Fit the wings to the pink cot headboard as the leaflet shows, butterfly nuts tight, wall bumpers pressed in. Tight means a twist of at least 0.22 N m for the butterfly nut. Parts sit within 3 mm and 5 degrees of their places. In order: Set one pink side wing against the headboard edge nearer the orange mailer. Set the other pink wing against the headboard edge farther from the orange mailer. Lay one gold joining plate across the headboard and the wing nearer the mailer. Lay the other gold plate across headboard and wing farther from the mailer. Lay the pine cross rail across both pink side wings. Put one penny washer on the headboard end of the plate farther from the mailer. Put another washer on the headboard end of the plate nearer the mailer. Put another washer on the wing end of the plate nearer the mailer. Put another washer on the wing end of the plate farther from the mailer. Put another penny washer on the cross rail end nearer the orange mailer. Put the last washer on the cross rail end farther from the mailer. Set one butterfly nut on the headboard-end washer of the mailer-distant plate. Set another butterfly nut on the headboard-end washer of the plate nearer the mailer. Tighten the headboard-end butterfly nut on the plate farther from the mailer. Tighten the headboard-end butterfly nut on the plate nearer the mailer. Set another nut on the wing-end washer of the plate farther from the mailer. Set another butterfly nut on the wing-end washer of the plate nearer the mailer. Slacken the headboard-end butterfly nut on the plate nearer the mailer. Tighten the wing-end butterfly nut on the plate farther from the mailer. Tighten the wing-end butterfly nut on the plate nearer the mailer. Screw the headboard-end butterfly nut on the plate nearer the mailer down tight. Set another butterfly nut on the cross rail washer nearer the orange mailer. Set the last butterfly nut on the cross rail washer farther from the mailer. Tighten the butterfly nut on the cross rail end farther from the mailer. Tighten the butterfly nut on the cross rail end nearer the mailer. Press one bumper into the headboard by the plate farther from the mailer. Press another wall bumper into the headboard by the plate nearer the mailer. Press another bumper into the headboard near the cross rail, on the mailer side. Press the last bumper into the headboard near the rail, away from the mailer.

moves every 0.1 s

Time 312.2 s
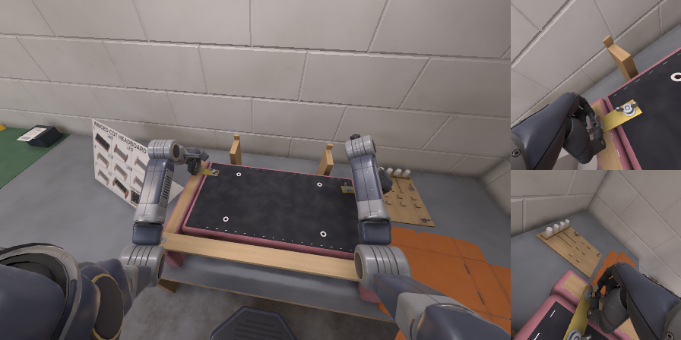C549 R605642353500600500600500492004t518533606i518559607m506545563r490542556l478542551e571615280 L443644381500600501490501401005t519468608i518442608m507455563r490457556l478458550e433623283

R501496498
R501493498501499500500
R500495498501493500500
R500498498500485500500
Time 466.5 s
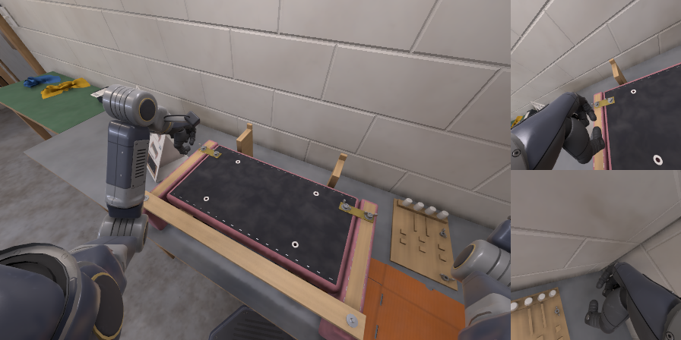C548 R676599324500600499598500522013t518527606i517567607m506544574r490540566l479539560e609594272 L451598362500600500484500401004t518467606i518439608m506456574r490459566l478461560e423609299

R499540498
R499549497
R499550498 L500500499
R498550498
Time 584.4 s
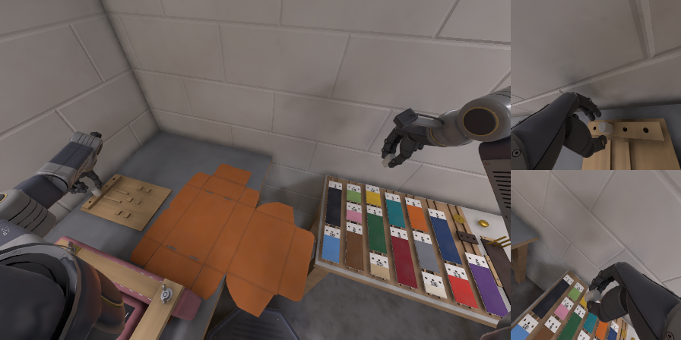C548 R591587340500600500517499599014t515531624i524561625m506560625r490543556l478542551e621583261 L344647361500600500598500519036t514478624i524428626m506428625r490460566l478461560e390578290

L500514499e505502507
L500510499e505502506
L500506499500500500500
L501504498
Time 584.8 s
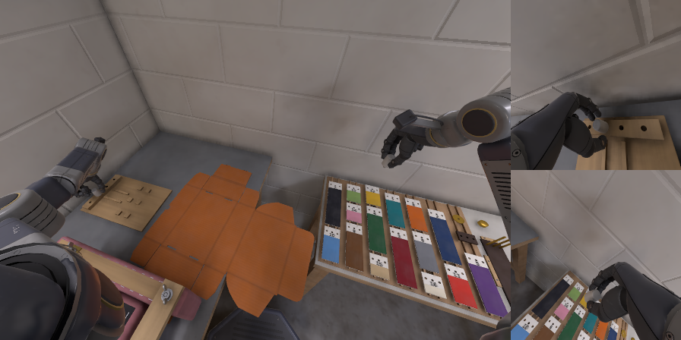C549 R591588340500600500517499599014t515531624i524561625m506560625r490543556l478542551e621584261 L344652361500600500598500519036t514478624i524428626m506428625r490460566l478461560e392580292

L501501499
hold
hold
Lt501497501i500505500m500504500
Lt501496501i500506500m500505500
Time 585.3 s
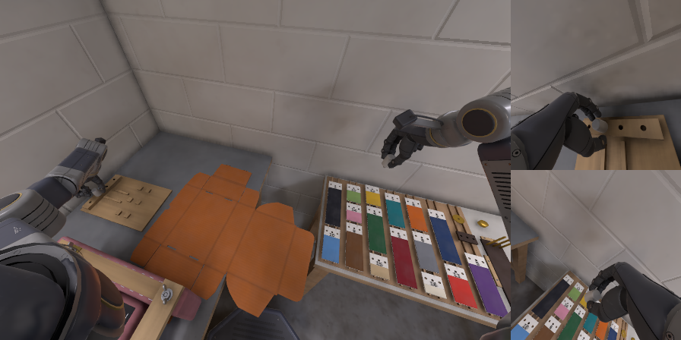C549 R591588340500600500517499599014t515531624i524561625m506560625r490543556l478542551e621584261 L344653361500600500598500519034t515478624i524429626m506428625r490460566l478461560e393581292

Lt500496500i500506500
Lt500495500i500506500m500505500
Lt500495500i500506500m500505500
Li500506500m500505500
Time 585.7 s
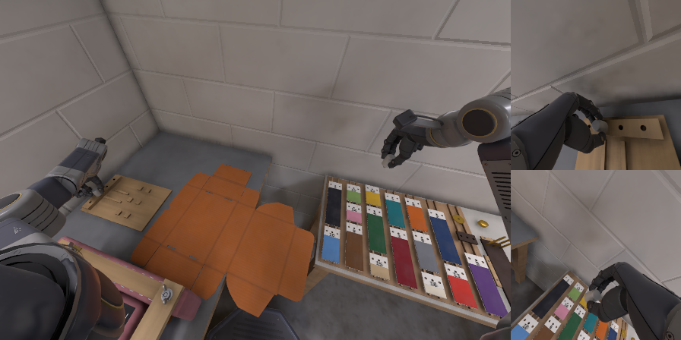C549 R591588340500600500517499599014t515531624i524561625m506560625r490543556l478542551e621584261 L344652361500600500598500519020t515472625i524438626m506436625r490460566l478461560e393581292

Lt500495500i500501500m500505500
Lt500500499m500505500
Lm500505500
Lt500498499i499503499m501500500
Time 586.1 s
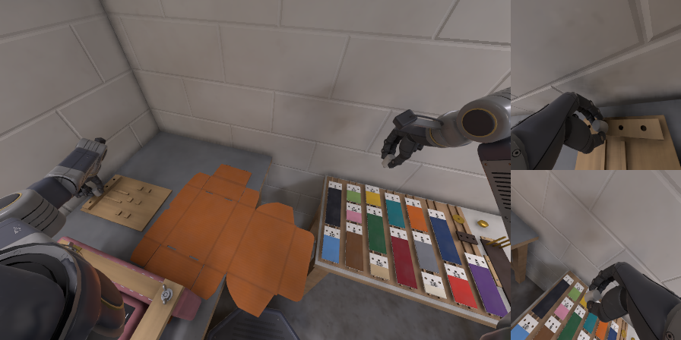C549 R591588340500600500517499599014t515531624i524561625m506560625r490543556l478542551e621584261 L344652361500600500598500519018t515472624i524437626m506440626r490460566l478461560e393581292

Lt501490498i499506498m500502498r500500499l501499499
Lt501485497i499508498m500504498r500500497l501500497
Lm499505498
Lr500500497l501500497
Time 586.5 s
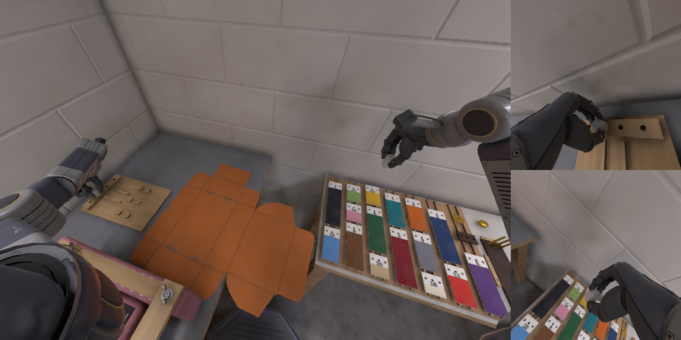C549 R591588340500600500517499599014t515531624i524561625m506560625r490543556l478542551e620584261 L344652361500600500598500519015t515469624i525438626m506440625r490460563l479461557e393581292

Li498508498r500500497l501500497
Li498509497r500500497
hold
R497501500 L500498498m500505498r500500497l500500498
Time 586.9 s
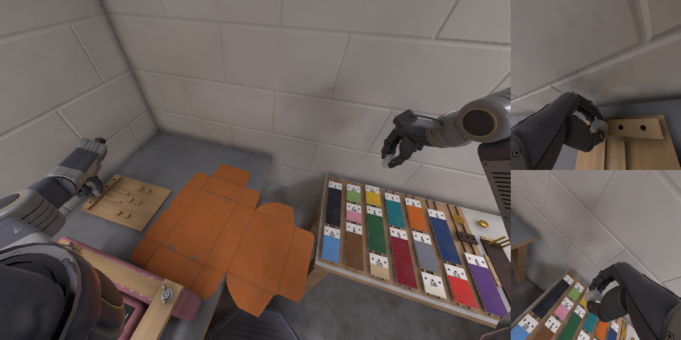C549 R591588340500600500517499599014t515531624i524561625m506560625r490543556l478542551e621584261 L344652361500600500598500519014t514469624i524438626m506441625r490460560l480461554e393581292

R481511504 L500493498
R463521509 L502488499
R455525511 L513485500500505500500t502487496r500499498l500499499
R454526512e484508522 L525484499500510500500
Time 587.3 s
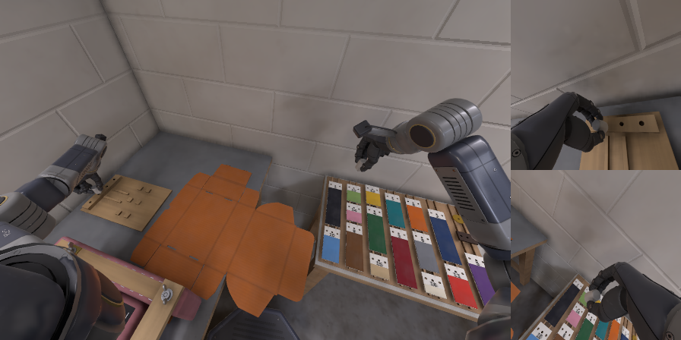C549 R577596344500600500517500599014t515531624i524561625m506560625r490543556l478542551e616587267 L347648361500600500599500516014t514469624i524439626m506441625r491460558l479461553e390579289

R455526511 L536484498500514500500l500499499
R459523509 L543484498500517500500t503485495i498510497m500506497r499499499l500499499e488493480
R476514505 L546485499500518499500t503483495m500507497e490492484
R493504501 L546485499500518499500i498511497r499499499l500499499e493494488
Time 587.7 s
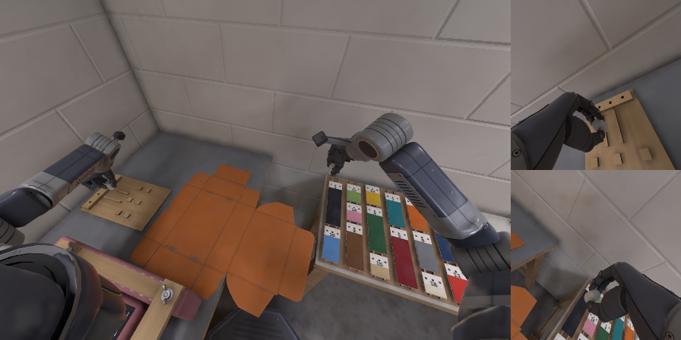C549 R561605348501600500517500599014t515531624i524561625m506560625r490543556l478542551e609590276 L367641361500600500599500488014t515468624i524438626m506441625r490459557l478459551e385576280

L547485499500519500500i498511496r500498499l500499499e495495491
L546484499500519500500e496494493
L545485499500518499500e498495498
L545485500500518499500e499495500
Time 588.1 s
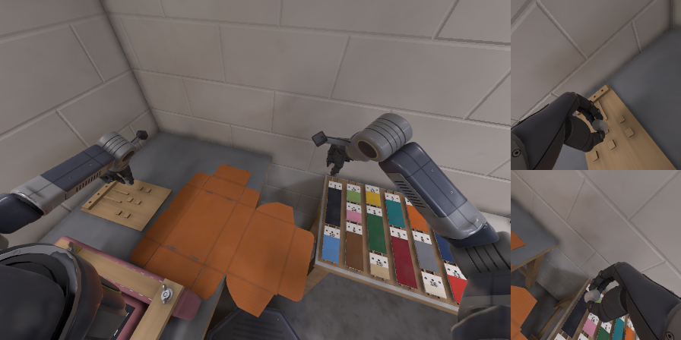C548 R560605348500600500517500599014t515531624i524561625m506560625r490543556l478542551e609590276 L387634361500600500592500461014t515468624i525439626m506441625r490457556l478458551e382574277

L546485499500518500500e500494503
L546485499500518500500e501493506
L545485499500518499500e502493508
L545485499500518499500e502494508
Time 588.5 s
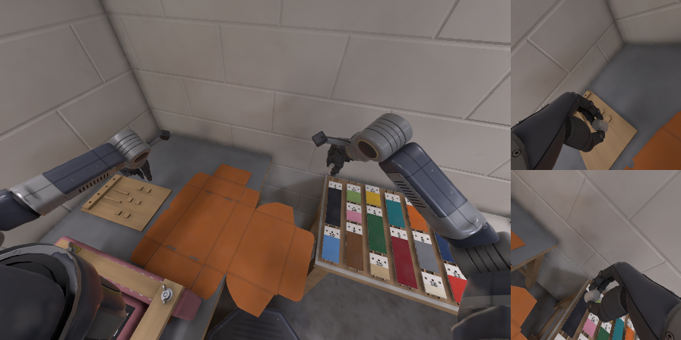C549 R560605348500600500517500599014t515531624i524561625m506560625r490543556l478542551e609590276 L407628360500600500577500437014t515468624i525439626m506441625r490457556l478458551e382571278

L545485499500518500500e503495510
L545485499500518500500e504492513
L545486499500518499500e505492514
L545485499500518499500e507493516
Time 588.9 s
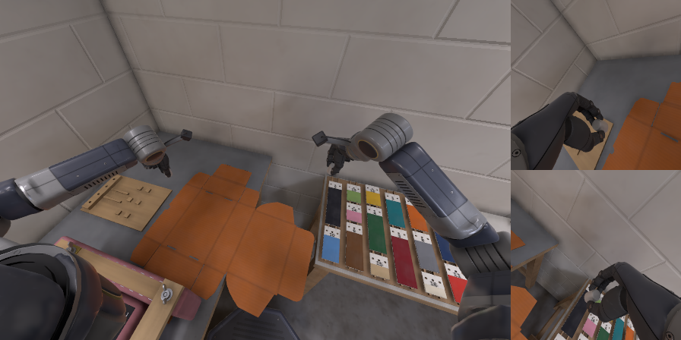C549 R560605348500600500517500599014t515531624i524561625m506560625r490543556l478542551e609590276 L427622360500600500557500418014t515468624i525439626m506441625r490457556l478458551e384567283

L546485499500519500500e508495517
L545486499500519500500e510494519
L545485499500518500500e512493521
L545485499501518500500e512494520
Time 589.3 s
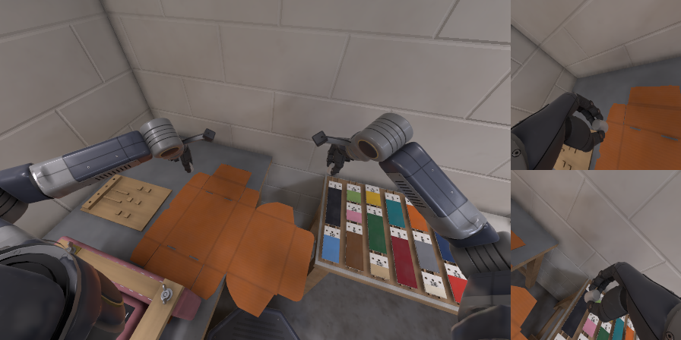C549 R560605348500600500517500599014t515531624i524561625m506560625r490543556l478542551e609590276 L448615360500600500531500405014t515468624i525439626m506441625r490457556l478458551e388564291

L545485499501518499500e512494519
L545485499500518499500e515495521
L545485499500518500500e517495522
L544485500500518500500e519494522
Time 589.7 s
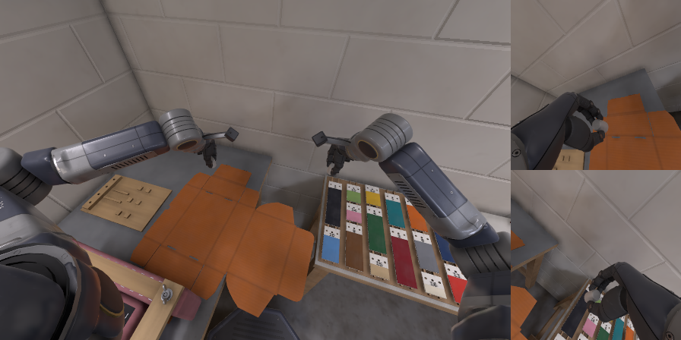C549 R560605348500600500517500599014t515531624i524561625m506560625r490543556l478542551e609590276 L468609360500600500503500400014t515468624i525439626m506441625r490457556l478458551e395562300

L544486499500518500500e519492521
L542486499500517499500e519493519
L525491499500510499500
L508497499
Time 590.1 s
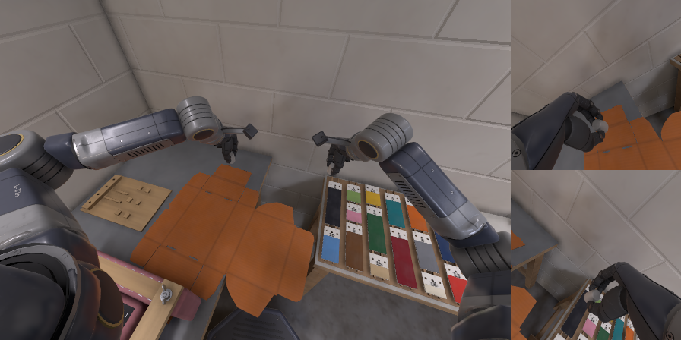C549 R560605348500600500517500599014t515531624i524561625m506560625r490543556l478542551e608590276 L482604360500600500483500401014t515468624i525439626m506441625r490457556l478458551e402559308

hold
Rt501517495i498490497
hold
hold
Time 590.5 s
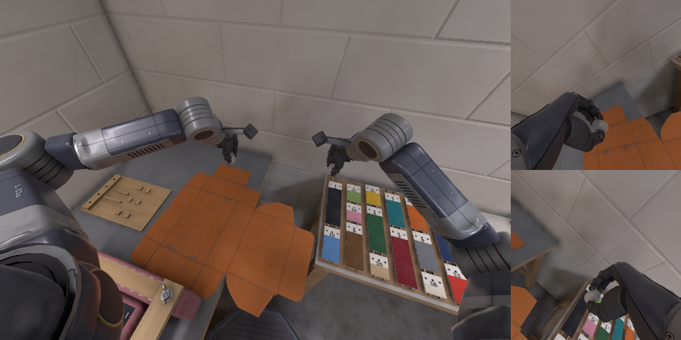C549 R560605348500600500517499599014t514531624i523561625m506560625r490543556l478542551e609590276 L482605360501600500484500401014t515468624i525439626m506441625r490457556l478458551e402559308

hold
L499500499
hold
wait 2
R500498499 L500497499
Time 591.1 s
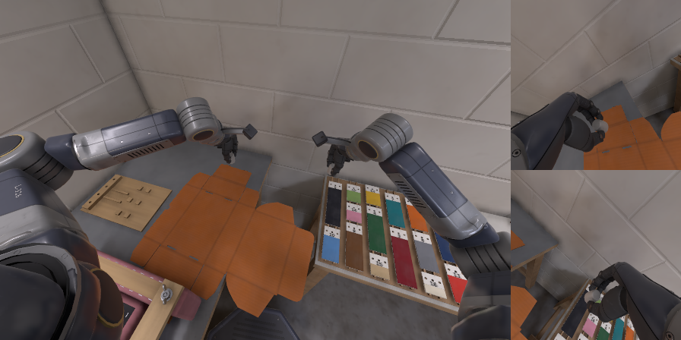C549 R560605348500600500517500599014t514531624i523561625m506560625r490543556l478542551e609590276 L481605360501600500484500401014t515468624i525439626m506441625r490457556l478458551e402559308

R500491499e500491500 L500491499e501492501
R500483499e500482500 L500483499e501483501
R500477499e500478501 L500477498e501478501
R500473498e500477503 L500473498e501477501
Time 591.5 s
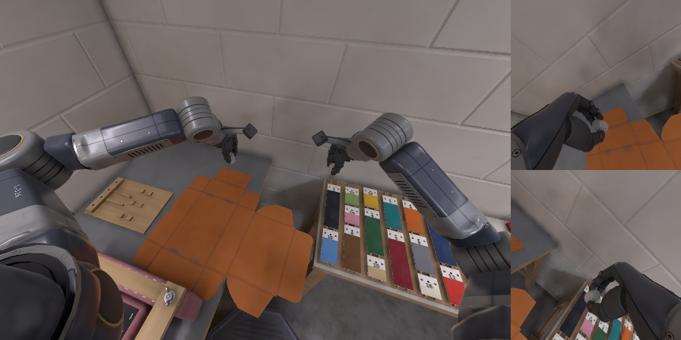C549 R560605348500600500517499599014t514531624i523561625m506560625r490543556l478542551e609589276 L481604360501600500484500401014t515468624i525439626m506441625r490457556l478458551e402558307

R500476498e500479502 L500476499e501480501
R500481499e499481501 L500481499e501482501
R500482499e499482500 L500482499e501482501
R500482499e499481500 L500481499e501482501
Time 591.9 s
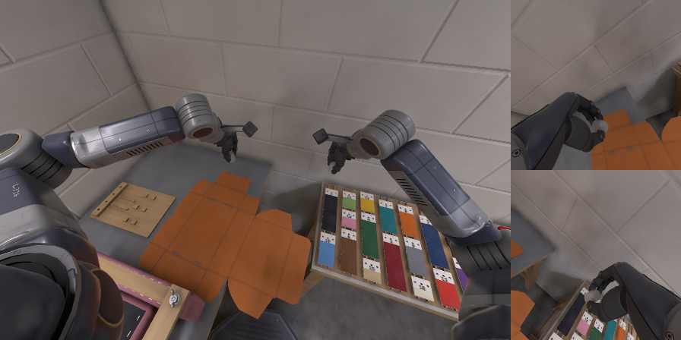C549 R560604348500600500517500599014t514531624i523561625m506560625r490543556l478542551e609589276 L481603360501600500484500401014t515468624i525439626m506441625r490457556l478458551e402558308

R500486499e500483498 L500485499e501483501
R500493499
hold
hold
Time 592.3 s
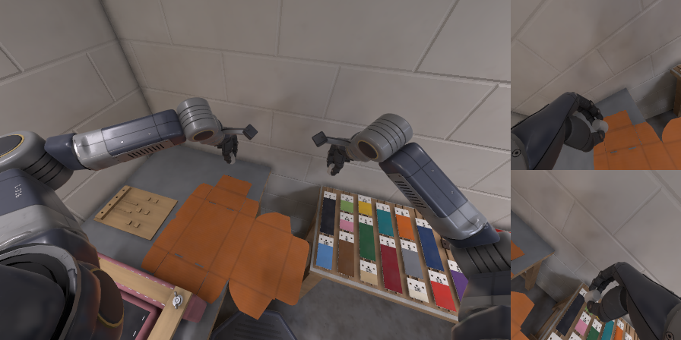C548 R560605348500600500517500599014t514531624i523561625m506560625r490543556l478542551e609590276 L481605360501600500484500401014t515468624i525439626m506441625r490457556l478458551e402559308

hold
hold
hold
B499500504
